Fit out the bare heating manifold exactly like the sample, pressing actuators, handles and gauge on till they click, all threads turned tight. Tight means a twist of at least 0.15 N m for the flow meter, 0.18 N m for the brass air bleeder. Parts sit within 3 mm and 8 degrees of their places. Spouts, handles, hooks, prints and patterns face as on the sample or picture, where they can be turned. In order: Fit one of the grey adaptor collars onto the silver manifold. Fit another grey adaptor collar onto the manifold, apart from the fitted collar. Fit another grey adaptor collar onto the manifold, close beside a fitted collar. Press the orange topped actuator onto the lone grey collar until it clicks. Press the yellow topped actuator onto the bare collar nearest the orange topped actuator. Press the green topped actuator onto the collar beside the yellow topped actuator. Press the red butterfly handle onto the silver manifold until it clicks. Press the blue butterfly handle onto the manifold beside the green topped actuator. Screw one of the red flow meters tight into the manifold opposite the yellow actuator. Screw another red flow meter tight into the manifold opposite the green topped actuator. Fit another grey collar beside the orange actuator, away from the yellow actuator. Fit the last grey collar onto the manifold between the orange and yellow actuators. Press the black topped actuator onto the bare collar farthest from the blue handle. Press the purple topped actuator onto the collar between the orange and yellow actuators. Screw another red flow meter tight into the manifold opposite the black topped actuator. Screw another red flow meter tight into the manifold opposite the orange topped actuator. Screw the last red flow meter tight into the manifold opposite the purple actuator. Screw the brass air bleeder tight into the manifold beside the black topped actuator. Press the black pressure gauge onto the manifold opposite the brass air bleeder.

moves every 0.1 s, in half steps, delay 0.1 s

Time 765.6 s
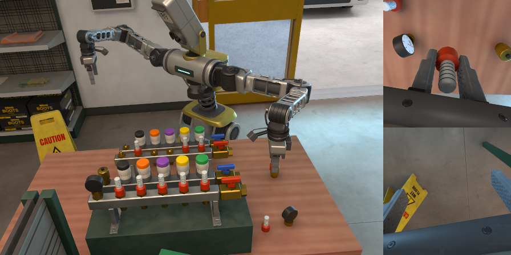C533 R367669633500600500514500401110e399632695 L558687469500600499508501600028e596647529

L404504560502466502500
L402504558502466502500
L404502556500464500500
L404502554500464500500
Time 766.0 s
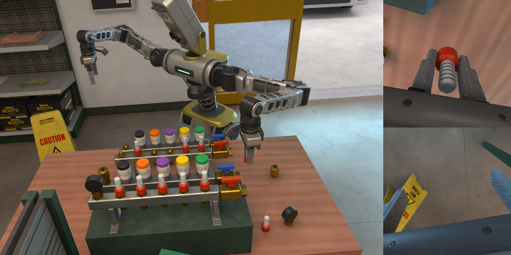C533 R367669633500600500514500401110e399632695 L537687481501600500482501598028e592648525

L401502550500466502500
L401502548502466502500
L401502546502464500500
Re500498500 L400502544500464500500e431502448
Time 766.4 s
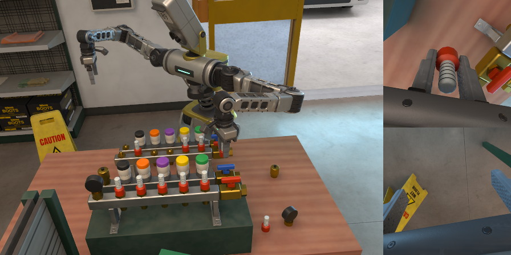C533 R367669633500600500514500401110e399632695 L516687491500600500457500590028e582650515

L398502542500466502500
L398500540500466502500
L398500540500466500500
L398500536500466500500
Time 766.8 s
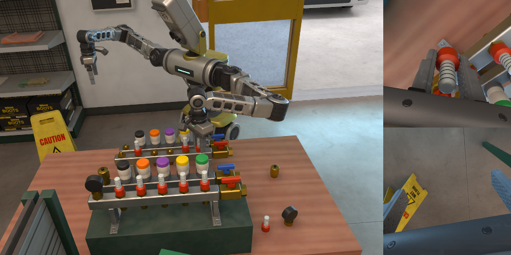C533 R367670633500600500514500401110e399631695 L494688500500600500436500577028e563650504

L397502534500468502500
L397502532500470502500e399494478
L397506532500470500500
L397508532500470500500
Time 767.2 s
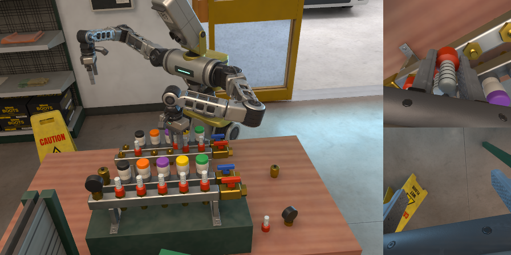C533 R367669633500600500514500401110e399631695 L471688507501600500420500560028e541650499

L405516529500474502500
L420520523500478502500
L447524514500484500500
L473522507498484500500
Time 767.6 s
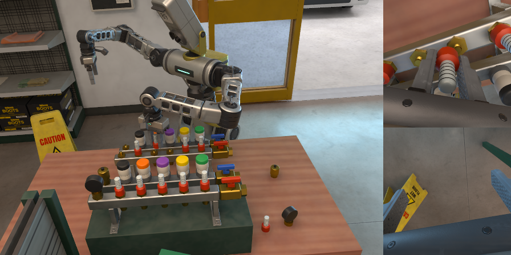C533 R367670633500600500514500401110e399631695 L454692512501600500411500546028e524651500

L490514503498452502500
L498506500500416502500
L500500498500398500500
L500500500500396500500
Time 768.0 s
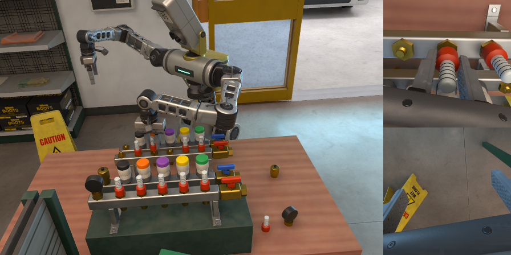C533 R367669633500600500514500401110e399631695 L453694512500600500400500495028e523652500

L500500500500396500500
L500500500502396500500
L500500500502394500500
L500500500500402500500
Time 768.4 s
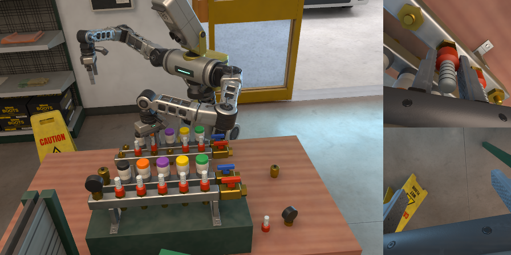C533 R367669633500600500514500401110e399631695 L453694512500600500432500426028e523653500

L500498500500438500500
hold
L500500500500496500500
hold
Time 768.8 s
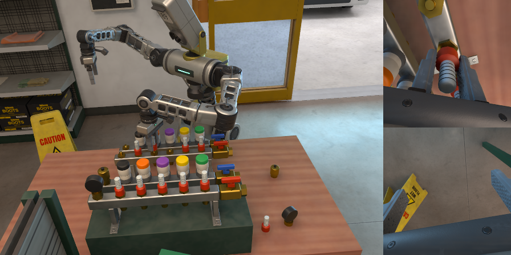C533 R367669633500600500514500401110e399631695 L453694512500600500455500411028e523653500

hold
L500504500
L500508500
L500510500
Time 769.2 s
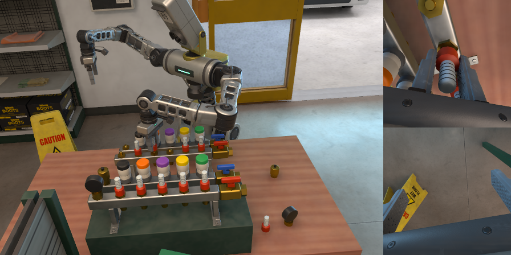C533 R367669633500600500514500401110e399631695 L453695512500600500455500411028e523654500

L500510500
L500510500
L500510500
L500508500
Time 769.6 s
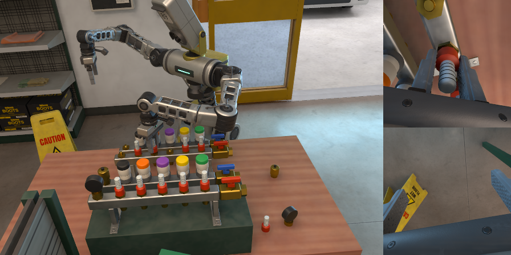C533 R367670633500600500514500401110e399631695 L452697512500600500455500411028e523655500

hold
hold
L502504498500544500500
L502504498498588500500
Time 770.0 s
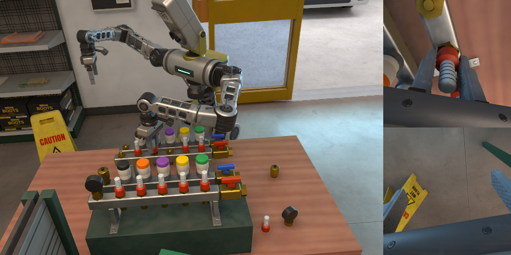C533 R367670633500600500514500401110e399631695 L452697512500600500444500417028e523655500

L502504498498604500500
L502504498500606500500
L500504498500606500500
L500504498498606500500e500494500
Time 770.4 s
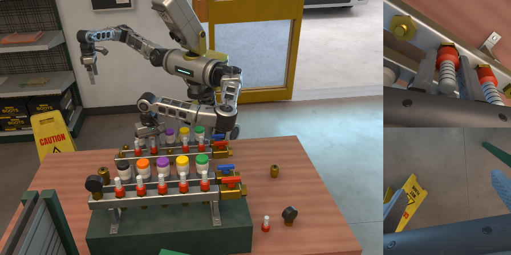C533 R367669633500600500514500401110e399632695 L453697513500600500401500489028e523654500

L500502498500608500500
L500502496500608500500
L500502496500606502500
L498502498500606502500
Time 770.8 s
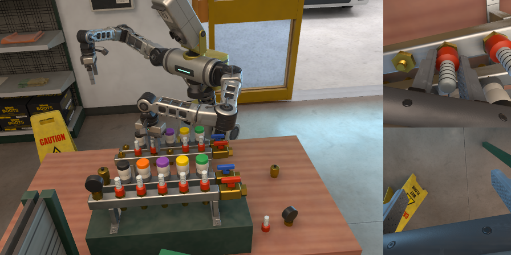C533 R367670633500600500514500401110e399631695 L453697513500600500416500555028e523653500

L498502498500606502500
L498502498500606502500
L498502498500608500500
L498502498500608500500
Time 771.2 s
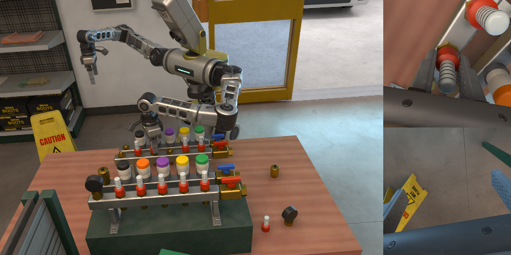C533 R367669633500600500514500401110e399631695 L453697512500600500480500598028e523653500

L496502498500606502500
L496502500502606500500
L496502500500608500500
L496502500502608500500
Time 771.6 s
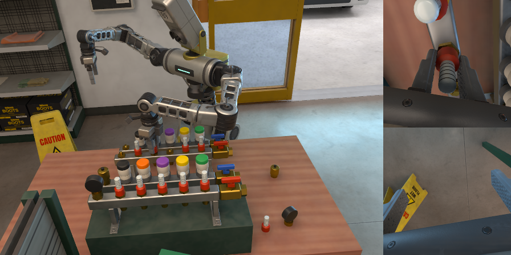C533 R367669633500600500514500401110e399631695 L453697512500600499555500583028e523653500

L498502502502606500500
L498502502502606500500
L498502502502608500500
L498500502502608500500
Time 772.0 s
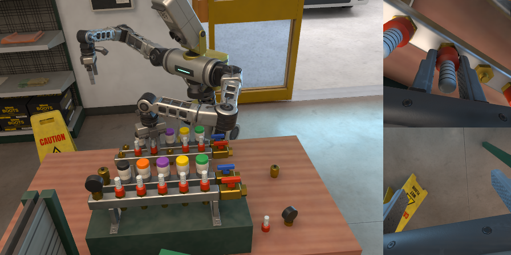C533 R367669633500600500514500401110e399631695 L453697512500600500598500520028e523653500

L498500502500606500500
L500500502500606500500
L500500502500606498500
L500500502500606498500
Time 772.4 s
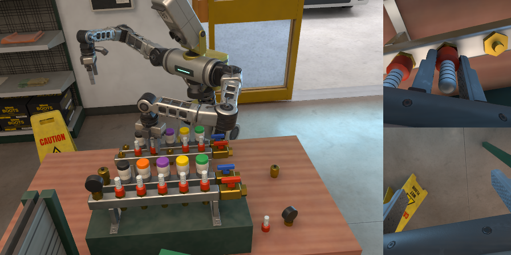C533 R367670633500600500514500401110e399631695 L453697512500600500583500444028e523653500

L500500502500606500500
L502500502500606498500e498494500
L502500502500606498500
L502500500500600500500
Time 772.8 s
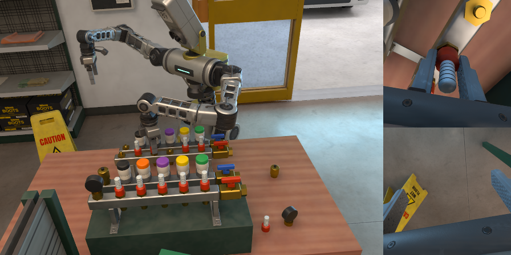C533 R367669633500600500514500401110e399631695 L452697512500600500519500402028e523652500

L502500500500562500500
L502500500500522498500
hold
L502500500500500500500
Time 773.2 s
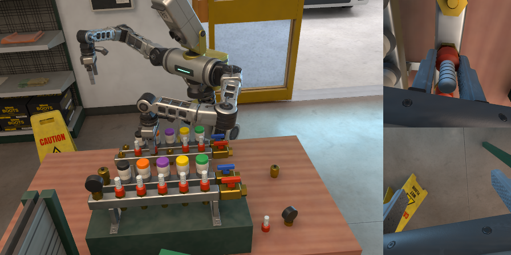C533 R367670633500600500514500401110e399631695 L452697512500600500491500400028e523652500

hold
L502500500500498500510
L502500500500498500508
L500500500500492500500
L500500500500456500500
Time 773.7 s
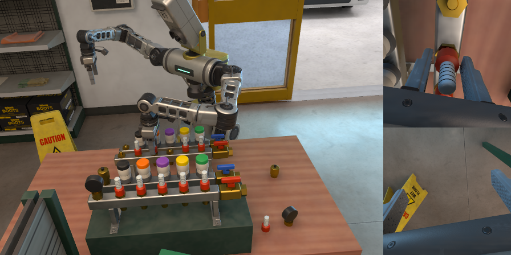C533 R367669633500600500514500401110e399631695 L453698512500600500492500400036e523652500

L500500500500416500500
L500498500500398500500
L500500500500394498500
L500500500500394498500e496496500
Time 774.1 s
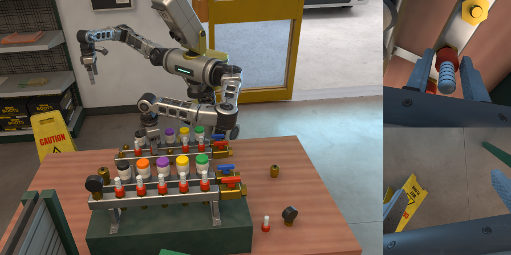C533 R367669633500600500514500401110e399631695 L453697512500600500550500413036e523653500

L500500500500394500500
L500500500500394500500
L500500500500392500500
L500500500500392500500
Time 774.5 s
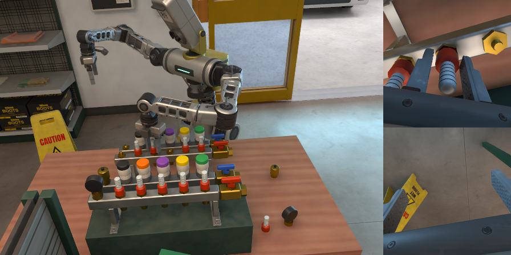C533 R367669633500600500514500401110e399631695 L453698512500600500597500475036e523653500

L500500500500394500500
L500500500500394500500
L500500500500394500500
L500500500500394500500e500496500
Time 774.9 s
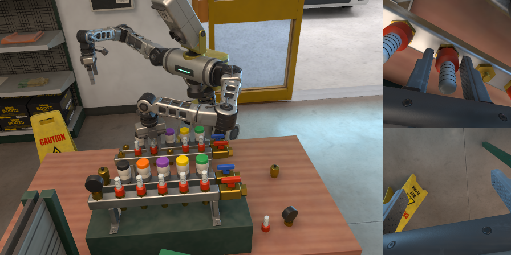C533 R367669633500600500514500401110e399631695 L453697512500600500586500551036e523653500

L500500500500394500500
L500500500500392500500
L500502500500392500500
L500500498500394500500
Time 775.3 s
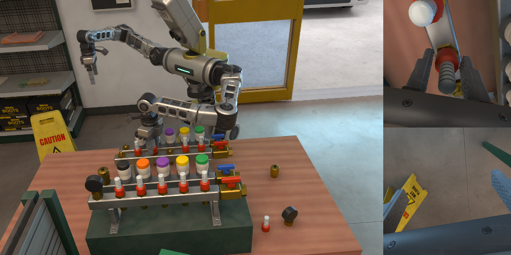C533 R367670633500600500514500401110e399631696 L453697512500600500523500597036e523653500

L500500500500394500500
L500500500500394500500
L500500500500394498500e500496498
L500500500500394498500
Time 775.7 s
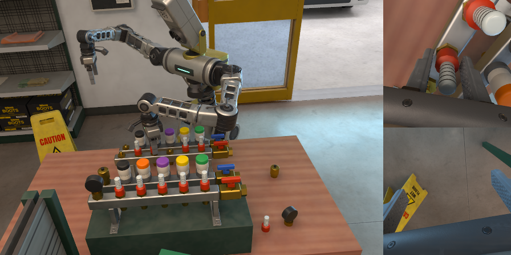C533 R367669633500600500514500401110e399632695 L453698512500600500448500585036e523653500

L500498500500394500500
L500498500500394500500
L500502500500392500500
L500502500500392500500
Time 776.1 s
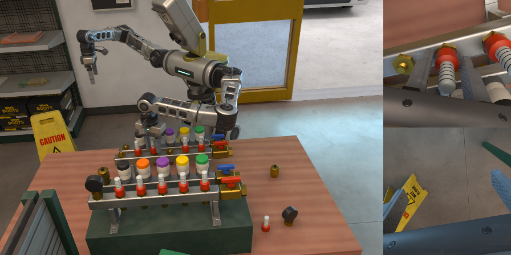C533 R367669633500600500514500401110e399632695 L453697512500600500401500512036e523654500

L500500500500394500500
L500500500500394500500
L500500500500394500500
L500500500500394500500
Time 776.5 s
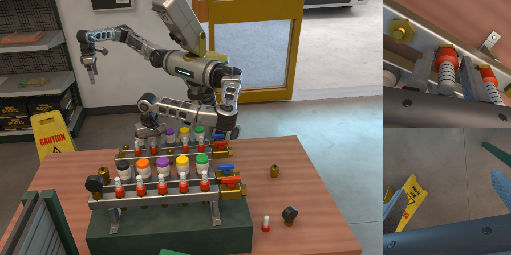C533 R367669633500600500514500401110e399632695 L453698512500600500416500446036e523654500

L500500500500400500500
L500500500500438500500
L500500500500478500500
hold
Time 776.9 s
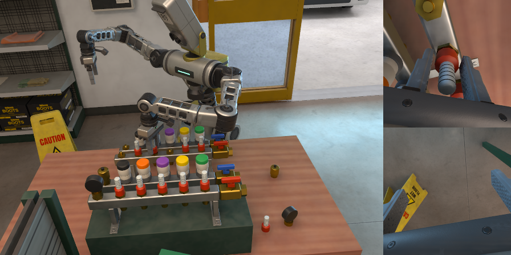C533 R367669633500600500514500401110e399632695 L453698512500600500458500409036e523655500

L500500500500500500464
hold
hold
hold
